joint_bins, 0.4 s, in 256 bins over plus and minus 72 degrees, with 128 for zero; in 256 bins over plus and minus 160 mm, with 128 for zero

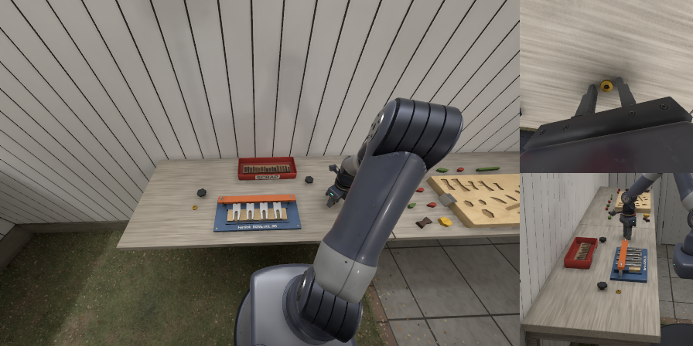R joints 28 39 99 0 42 -58, 422 -190 13, 0 0 -100, 50 -86 0, 38. Torso joints 499. Base. Camera 19 150 673, 66 -2 -75, -4 -100 0

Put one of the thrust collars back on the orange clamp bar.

128 128 128 127 128 129 0 128 128 128 128
